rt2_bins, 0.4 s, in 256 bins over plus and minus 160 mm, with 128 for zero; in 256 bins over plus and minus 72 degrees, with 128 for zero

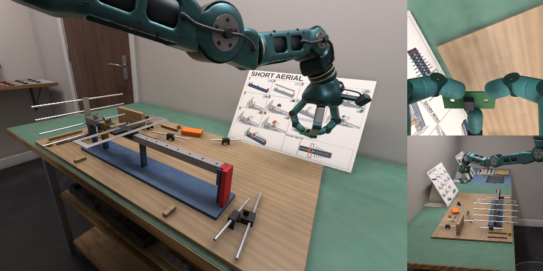R 655 -329 118, 0 0 -100, -64 76 0, 30, tips 0 -21 135, 18 11 136, -24 14 137. Base. Camera 46 -362 315, 78 50 -38, 56 -83 5

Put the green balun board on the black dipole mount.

0 128 128 151 128 128 128 229 128 128 128 128 128 128 128 128 128 128 128 128
